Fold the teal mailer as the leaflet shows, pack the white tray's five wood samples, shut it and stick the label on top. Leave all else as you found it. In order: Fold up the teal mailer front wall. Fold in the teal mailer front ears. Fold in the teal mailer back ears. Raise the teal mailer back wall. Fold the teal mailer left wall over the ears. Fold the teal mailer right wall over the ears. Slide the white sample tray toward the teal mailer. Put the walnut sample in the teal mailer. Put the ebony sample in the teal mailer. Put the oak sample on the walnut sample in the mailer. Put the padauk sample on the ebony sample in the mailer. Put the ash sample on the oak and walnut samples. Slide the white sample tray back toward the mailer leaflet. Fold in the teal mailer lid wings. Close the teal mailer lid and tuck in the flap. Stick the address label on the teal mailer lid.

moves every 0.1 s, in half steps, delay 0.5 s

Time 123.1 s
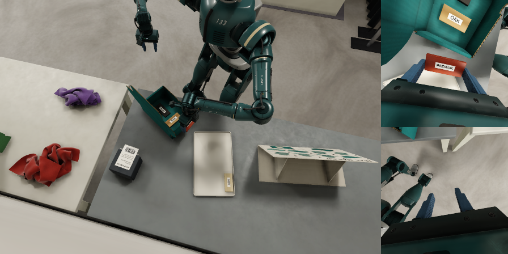C566 R446781491500600500400500509050e436743563 L494795389500600500562500579089e563732367

L447582545e447542548
L476604520e476552535
L495592504e495546520
L501564498e503530511
L502534497
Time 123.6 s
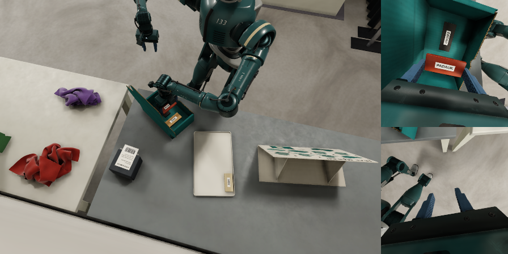C566 R446781491500600500400500509050e436743563 L468799413501600500572500569089e533736381

hold
hold
hold
hold
hold
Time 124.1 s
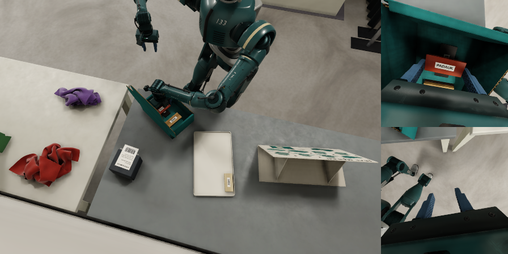C566 R446781491500600500400500509050e436743563 L463820418500600500572500569089e529745387

L499502497
hold
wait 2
L501502498500500500514
L501502498500500500512
hold
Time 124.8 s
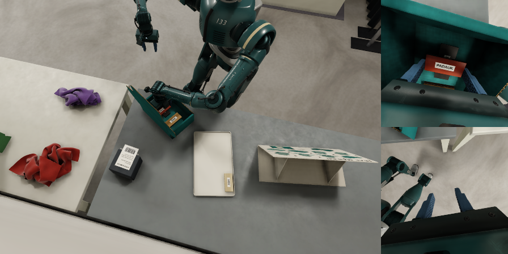C566 R446781491500600500400500509050e436743563 L463821418500600500572500569089e529745387

hold
L499480502
L499448502
L508416495
L518398485
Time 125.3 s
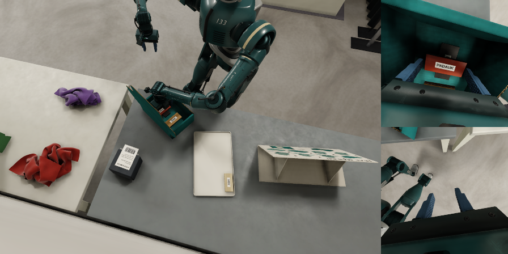C566 R446781491500600500400500509050e436743563 L463821417500600500572500569101e530746387

L538406465500498500500
L566436442501494498500e570460447
L586468424501488498503e593472444
L592490418501482498500
L595498417501478498500
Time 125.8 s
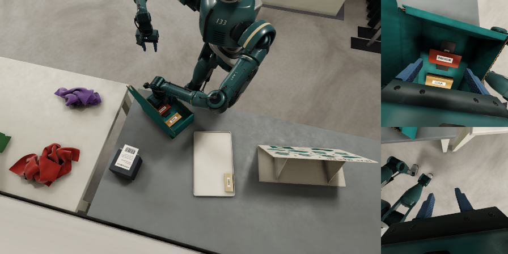C566 R446781491500600500400500509050e436743563 L465805416499600500572501569101e532738382

L595500417500476500500
L593502416500476500500
L593502416501476498500
L593502416501476498500e604482498
L592500415498476499500e600478505
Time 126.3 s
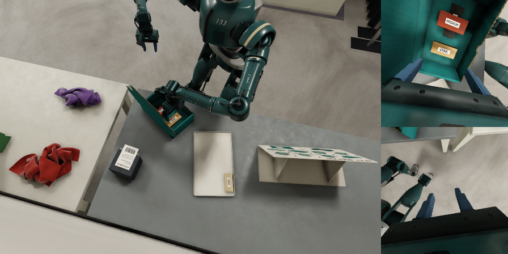C566 R446781491500600500400500509050e436743563 L486795396500600500563500578104e557732369

L586500412498476499500e587482511
L582504405500476500500
L572506401500476500500
L569506395500476500500
L566508392500476500500
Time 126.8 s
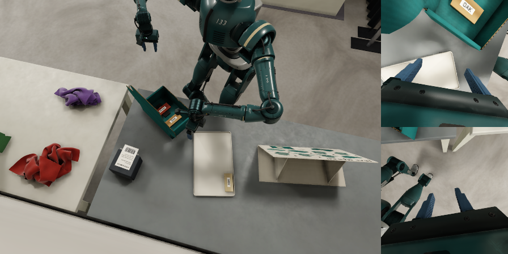C566 R446781491500600500400500509050e436743563 L512796373500600500543500590104e587728367

L566514392498476499500
L562522395498476499500
L558534397498476499500
L553542410500478500500
L542544427497484501500e478510494
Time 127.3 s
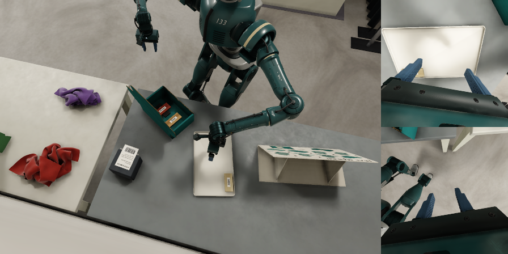C566 R446781491500600500400500509050e436743563 L532797345500600500522500598104e602726370

L528534451497492501500
L511516478
hold
hold
hold
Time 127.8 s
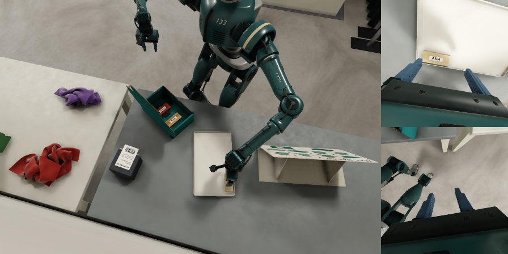C566 R446781491500600500400500509050e436743563 L548807320500600501501499600104e600729370

hold
hold
L497500501
hold
hold
hold
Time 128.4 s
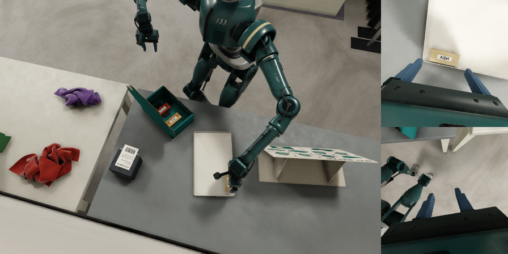C566 R446781491500600500400500509050e436743563 L549809317500600500501500600104e599729369

L499534502500500500503
L499566502
L500564500501498498497
L500542500
L500524500
L500516500
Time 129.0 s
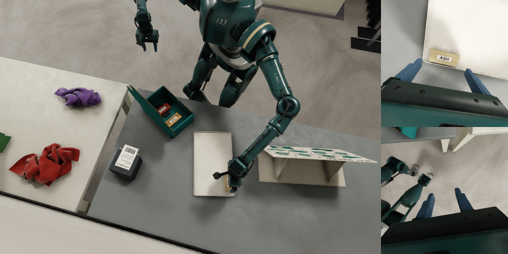C566 R446781491500600500400500509050e436743563 L549811318500600500501500600106e598730369

L498508499
hold
hold
L500500500500500500476
hold
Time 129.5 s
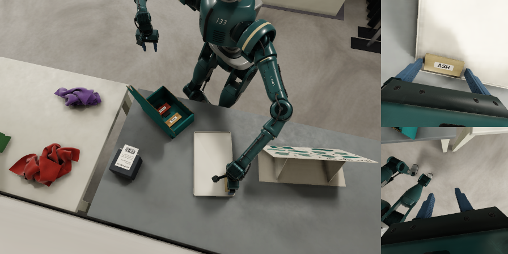C566 R446781491500600500400500509050e436743563 L549823318500600500500500600103e594735369

hold
hold
hold
hold
hold
hold
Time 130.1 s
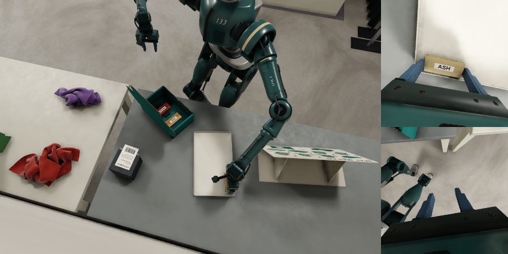C566 R446781491500600500400500509050e436743563 L549823318500600500500500600090e593736369

L498464508
L492424516500502500500
L484398530500512500500
L474394547500522500500
L456414572500528500500
L443446597503530499500e511482502
L435472610503530499500e495490497
L429492616502530501500e485496493
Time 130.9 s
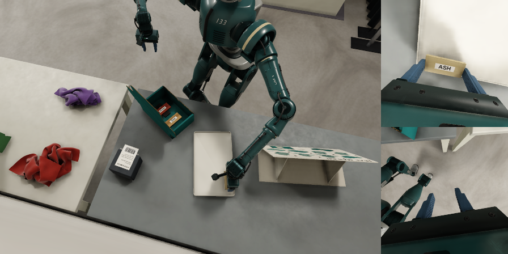C566 R446781491500600500400500509050e436743563 L547812320500600500502500600089e600730370

L428502618502530501500
L428502613503530499500
L422500609501530498500
L414500602500530500500
L407502595500530500500
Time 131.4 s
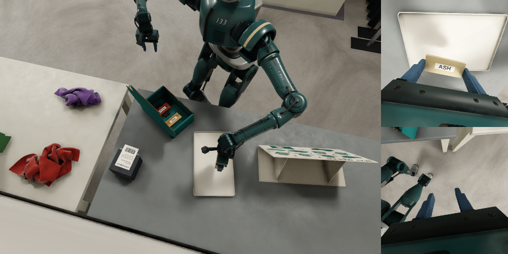C566 R446781491500600500400500509050e436743563 L533795343500600499528501596089e602725370

L402502588503530499500e392512493
L398500586502530501500e382506501
L399502584500528500500
L403516582500520500500
L410538574499510502500
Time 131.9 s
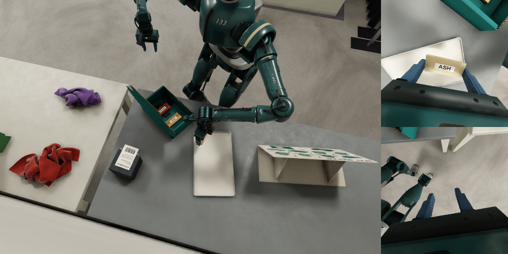C566 R446781491500600500400500509050e436743563 L512795373500600499553501584089e584729366

L438570551
L468594525
L490588505502500501500
L500564500
L503532499
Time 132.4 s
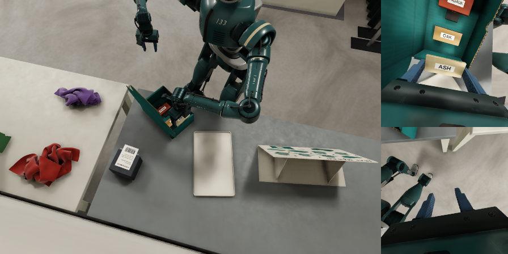C566 R446781491500600500400500509050e436743563 L485798396501600500572499570089e552734371

L501510498
hold
hold
hold
hold
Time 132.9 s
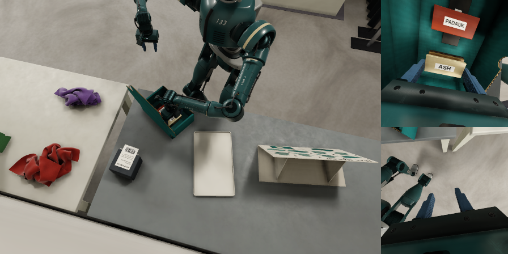C566 R446781491500600500400500509050e436743563 L478818402500600500572500569089e547744375

L500500500500500500514
L500500500500500500512
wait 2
L500482500e500486496
L500450500e502470489
L511420497501496503500e521462480
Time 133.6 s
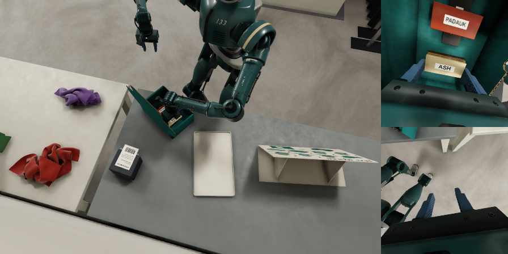C566 R446781491500600500400500509050e436743563 L478818402500600500572500569095e547744375

L533404492503488507500e548456471
L565418486505478510460
L595454478508468517460
L612486475509462520460
L620500473511462521460
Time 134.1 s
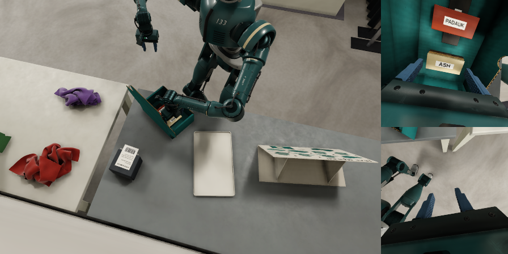C566 R446781491500600500400500509050e436743563 L478811402500600500572500569101e549738373

L619506474511462521460
L617512473511460521460
L615520469511460521462
L609530464511462521500
L599538469509464520500
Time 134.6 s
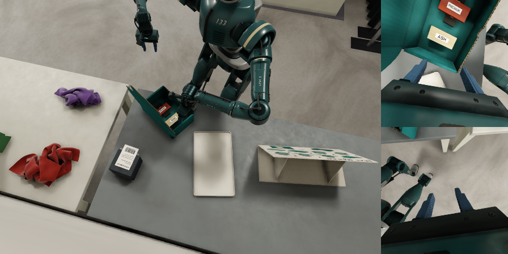C566 R446781491500600500400500509050e436743563 L501797396484599504551505586073e585732367

L583538483507468516500
L558530493504478512500
L524514498
hold
L500500500
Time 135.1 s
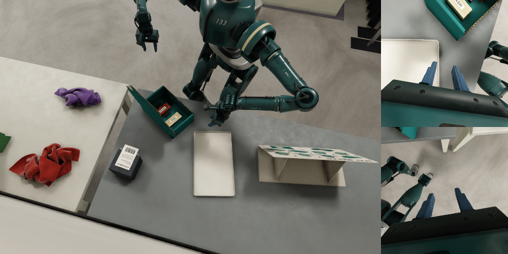C566 R446781491500600500400500509050e436743563 L532802387463593504515502599028e625721382

hold
L497518498
L490552494
L488566493
L493554496
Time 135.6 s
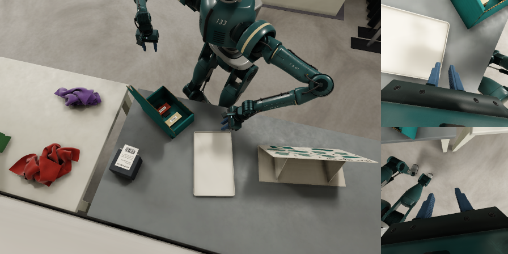C566 R446781491500600500400500509050e436743563 L542807386456590501503500600022e630716387

L499534497
L502522501
L500512500
hold
L500500500
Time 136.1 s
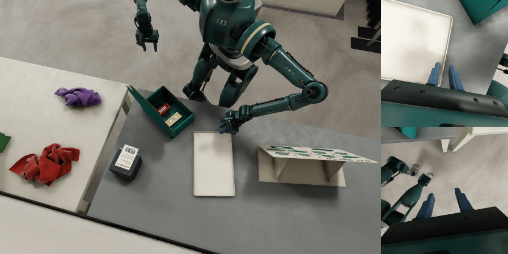C566 R446781491500600500400500509050e436743563 L540819385456590501503500600022e624722382

L500500500500500500478
hold
hold
hold
hold
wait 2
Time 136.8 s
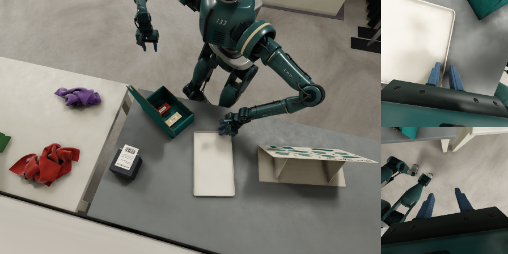C566 R446781491500600500400500509050e436743563 L541822385456590501503500600022e623724381

hold
hold
hold
L494496491500496500500
L484496481500492500500
L474496465500486500500
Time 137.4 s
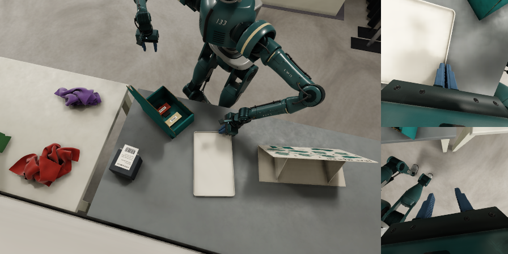C566 R446781491500600500400500509050e436743563 L541822385456590501503500600003e623724381

L466498451500480500500
L460500438500476500500
L457498429500472500500
L458498423500470500500e461514479
L461498422498468499500
L467498424498470499500
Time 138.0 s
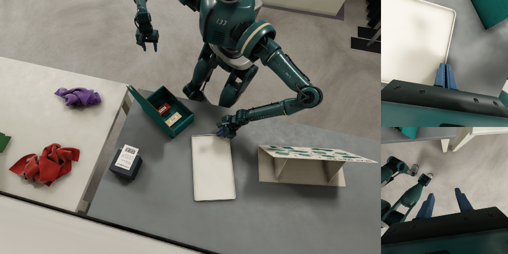C566 R446781491500600500400500509050e436743563 L535821378456590497492500600003e620726379

L471500424500470500500
L476498424499470502500
L478498428500470500500
L484498427500468500500
L490500428500468500500
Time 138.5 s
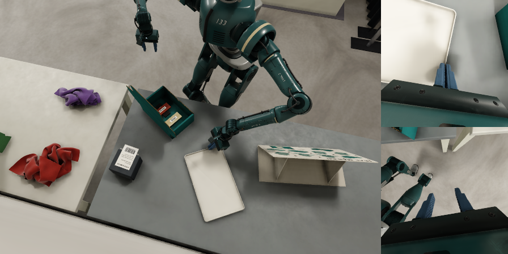C566 R446781491500600500400500509050e436743563 L524821358459590485465500594003e610730374

L501500426500468500500
L510498426500470500500
L521498424500470500500
L528498423498470499500
L535498423498468499500
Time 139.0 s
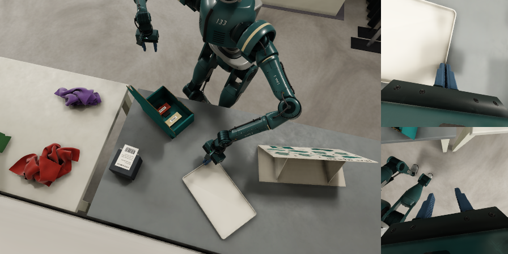C566 R446781491500600500400500509050e436743563 L519821337465590474439500579003e601734371

L540498423499468502500e486500496
L548500426500470500500e486498496
L551498428500470500500
L558498432498472499500
L559500438498474499500
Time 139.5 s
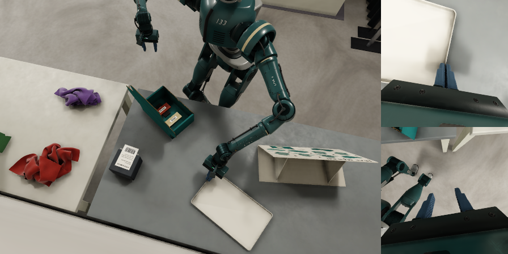C566 R446781491500600500400500509050e436743563 L525821317475590465419500558003e597736370

L556500447500478500500
L549498458500482500500
L539498467500486500500
L525502482498492499500
L512502491498496499500
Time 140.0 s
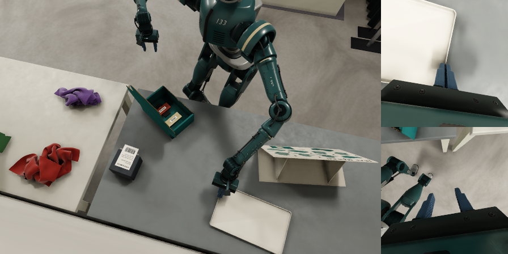C566 R446781491500600500400500509050e436743563 L539821297485590459406500534003e593737369

L505500496
hold
hold
L500500500500500500514
hold
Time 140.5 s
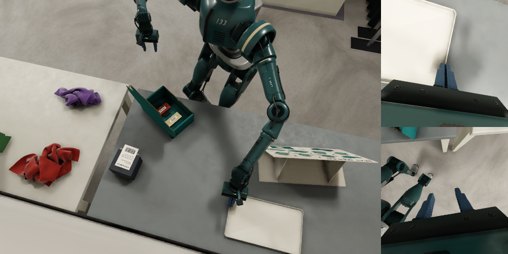C566 R446781491500600500400500509050e436743563 L548822290490590458403500523003e592738369

hold
hold
R497498493497496498500 L500484500
R490496482490490496500 L500454500
R486494473487484494500 L498426508
R483490466485482493500 L495406520
